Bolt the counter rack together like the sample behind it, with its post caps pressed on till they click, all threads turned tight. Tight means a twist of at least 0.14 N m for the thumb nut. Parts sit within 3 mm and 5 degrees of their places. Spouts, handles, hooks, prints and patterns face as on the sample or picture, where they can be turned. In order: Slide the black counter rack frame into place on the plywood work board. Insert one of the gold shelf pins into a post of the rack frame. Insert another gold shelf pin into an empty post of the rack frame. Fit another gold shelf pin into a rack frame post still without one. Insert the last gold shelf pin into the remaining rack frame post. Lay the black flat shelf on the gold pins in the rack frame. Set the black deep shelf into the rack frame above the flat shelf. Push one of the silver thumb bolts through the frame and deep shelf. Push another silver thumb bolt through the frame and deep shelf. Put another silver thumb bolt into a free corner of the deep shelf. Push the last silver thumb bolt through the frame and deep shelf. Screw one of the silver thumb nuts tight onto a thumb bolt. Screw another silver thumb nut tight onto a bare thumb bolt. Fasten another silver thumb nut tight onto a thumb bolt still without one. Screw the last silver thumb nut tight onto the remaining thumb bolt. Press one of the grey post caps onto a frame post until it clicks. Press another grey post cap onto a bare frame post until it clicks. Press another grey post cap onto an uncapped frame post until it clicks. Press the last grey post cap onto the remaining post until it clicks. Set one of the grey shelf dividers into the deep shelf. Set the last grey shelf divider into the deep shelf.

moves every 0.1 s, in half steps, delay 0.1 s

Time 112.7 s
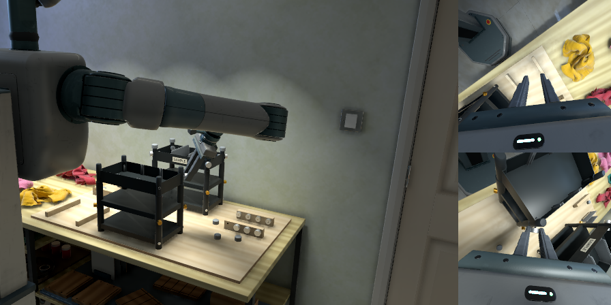C515 R464623609456588518467466588023e529549521 L325627635500600500436500577032e250570595

hold
hold
R500498497500500500511
hold
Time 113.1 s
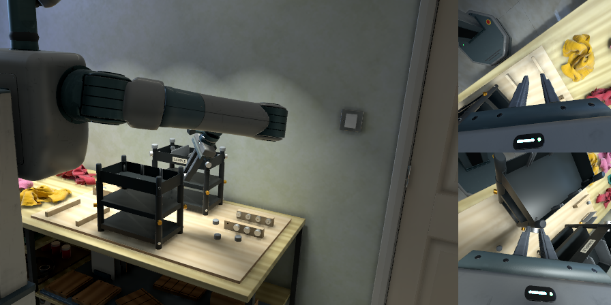C515 R464623609456588518467466588034e529549521 L325627635500600500436500577032e250570595

hold
R507492499e500492503
R520482498e503488497
R537476499500498497500e504484496
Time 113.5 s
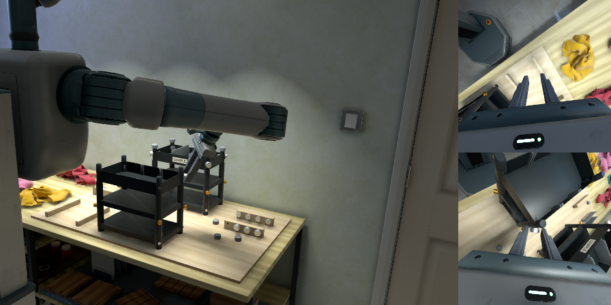C515 R464623609456588518467466588034e529549521 L325627635500600500436500577032e250570595

R551476497502492493500e506484492
R568492498504486486500e503488497
R582514499505478479500e500494503
R595548498506470471500e495502512
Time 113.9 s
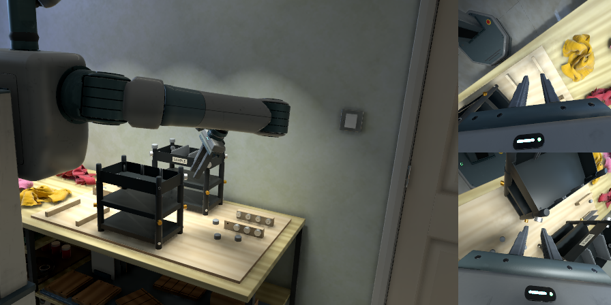C515 R474620609460590517461466586034e530545519 L325627635500600500436500577032e250570595

R603576498506462465500e492510515
R606596499503456462500
R605608497502456460500
R601614498501456462500
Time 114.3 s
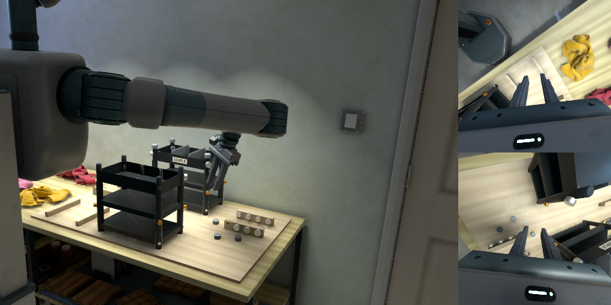C515 R492634610475596512436474572034e529547521 L325627635500600500436500577032e250570595

R596618499499456463500
R588618499498458464500e469544541
R575618500496462469500e465546542
R557604500497470476500e465544539
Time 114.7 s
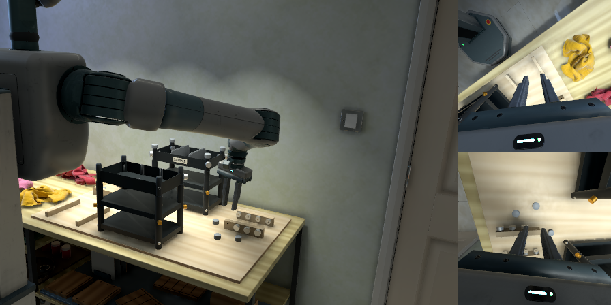C515 R508655610493600507415491552034e525554526 L325627635500600500436500577032e250570595

R535582500498480483500
R517550501
R507526499500496494500
hold
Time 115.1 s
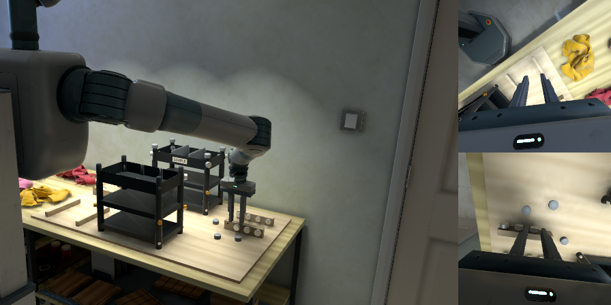C515 R514668611502600505409499542034e520561532 L325627635500600500436500577032e250570595

hold
hold
R500510497
R500524497
R500532497
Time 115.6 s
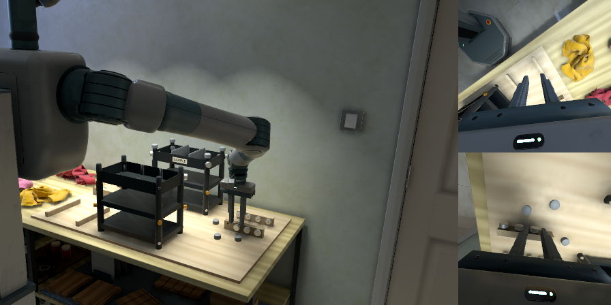C515 R515669611503600505409500542034e519562532 L325627635500600500436500577032e250570595

R501530499
R501518499
R499508499501500499466
hold
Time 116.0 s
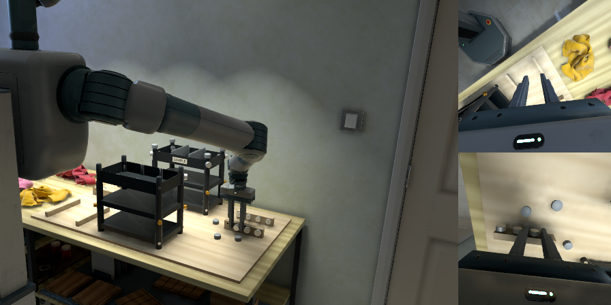C515 R515675611503600505409500542034e517565533 L325627635500600500436500577032e250570595

hold
hold
R497498494
R494500484
R487500471
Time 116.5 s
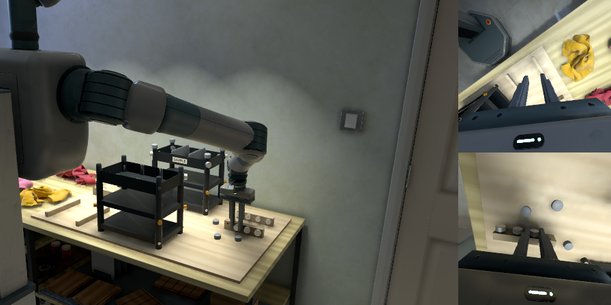C515 R515675611503600506409500542023e518565533 L325627635500600500436500577032e250570595

R482500462
R481498461500502500500
R476484476500514503500
R465466497500528503500
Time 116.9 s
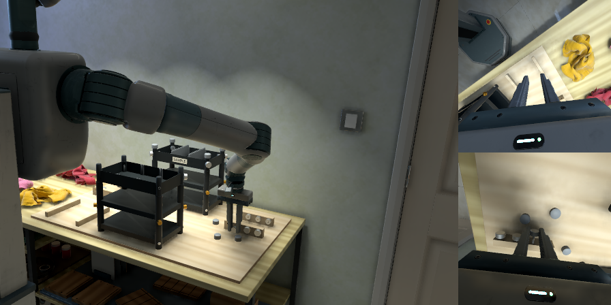C515 R512675606503600506409501542023e520565529 L325627634500600500436500577032e250570595

R444436521500546506500e497470524
R420412537498560504500
R402396550498568504500
R395394554498570504500
